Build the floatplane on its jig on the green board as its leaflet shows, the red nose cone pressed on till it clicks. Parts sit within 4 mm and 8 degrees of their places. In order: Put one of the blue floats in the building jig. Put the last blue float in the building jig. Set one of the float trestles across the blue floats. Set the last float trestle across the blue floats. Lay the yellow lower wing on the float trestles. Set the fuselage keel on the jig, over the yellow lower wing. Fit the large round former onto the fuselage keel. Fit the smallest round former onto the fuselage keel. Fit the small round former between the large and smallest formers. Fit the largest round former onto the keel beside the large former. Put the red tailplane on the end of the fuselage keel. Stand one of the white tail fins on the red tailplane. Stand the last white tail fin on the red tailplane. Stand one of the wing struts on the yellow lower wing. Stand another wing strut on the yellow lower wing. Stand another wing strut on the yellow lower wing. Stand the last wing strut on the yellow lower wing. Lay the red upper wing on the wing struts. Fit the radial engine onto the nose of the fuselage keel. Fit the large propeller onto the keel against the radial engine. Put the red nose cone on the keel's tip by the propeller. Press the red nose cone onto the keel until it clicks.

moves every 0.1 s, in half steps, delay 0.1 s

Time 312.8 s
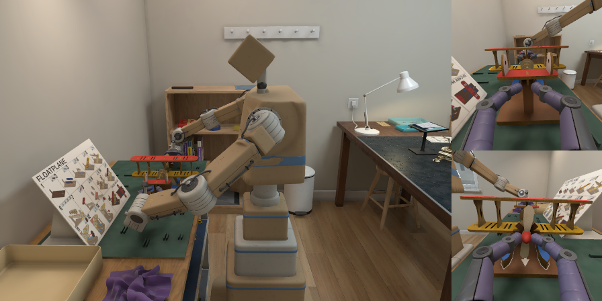C518 R431638634497500400400501503012t500485646i500514646e480598687 L429637555502500600600500498013t500515646i500485647e480605474

Rt500504499i500494498
Rt500501499i500498499
Rt500499500i500501500
Rt500497500i500503500
Rt500495500i500505500
hold
Rt500498500
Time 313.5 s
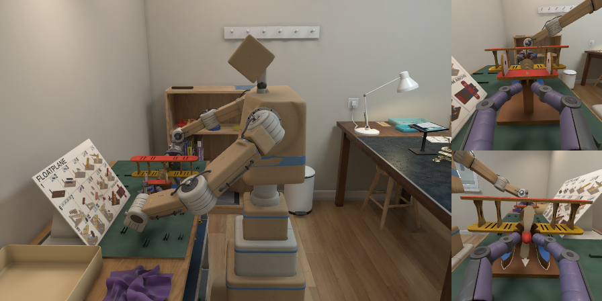C518 R431638634497500400400501503020t500481646i500518647e480598687 L429637555502500600600500498013t500515646i500485647e480605474

hold
R504496501i500501500 L503492496
R504496515 L501478478
R503494533 L502464458
R506484543 L502458448
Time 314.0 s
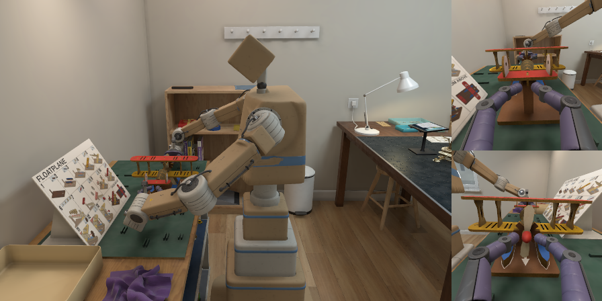C518 R431638635497500400400501503023t500480646i500520647e480597687 L428636553502500600600500498013t500515646i500485647e481604473

R505476545 L503460454
R505470547 L503472470e503480480
R506468543 Le499490494
R504478525
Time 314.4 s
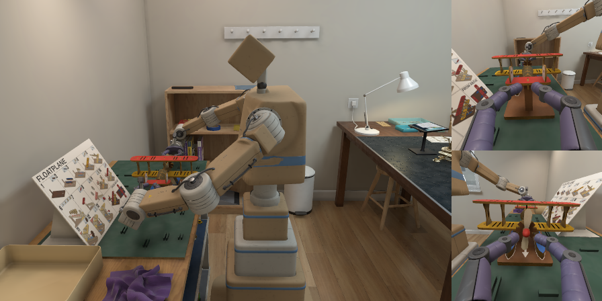C518 R431635646497500400400501503024t500480646i500520647e481594690 L428629544502501600600500498013t500515646i500485647e483599466

hold
hold
R505496497
hold
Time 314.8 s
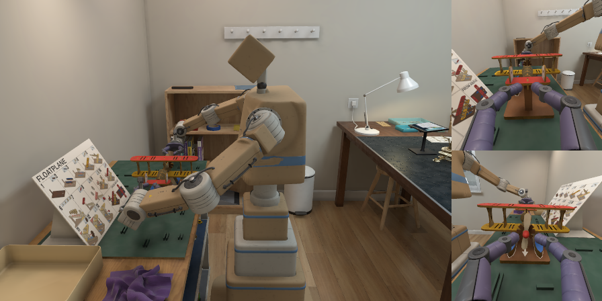C518 R431632649497500400400501503024t500480646i500520647e481593692 L428628543502500600600500498013t500515646i500485647e483599466

hold
hold
hold
hold
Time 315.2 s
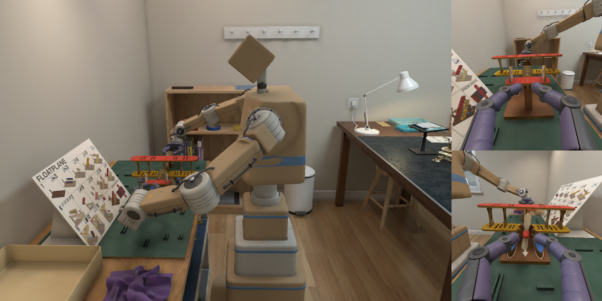C518 R431632649497500400400501503024t500480646i500520647e481593692 L428628544502500600600500498013t500515646i500485647e483599466

hold
hold
hold
hold
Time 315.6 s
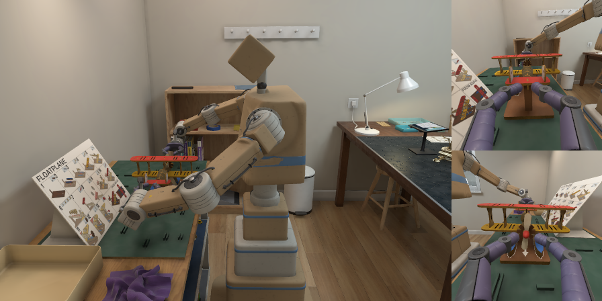C518 R431632649497500400400501503024t500480646i500520647e481593692 L428628544502500600600500498013t500515646i500485647e483599466

done
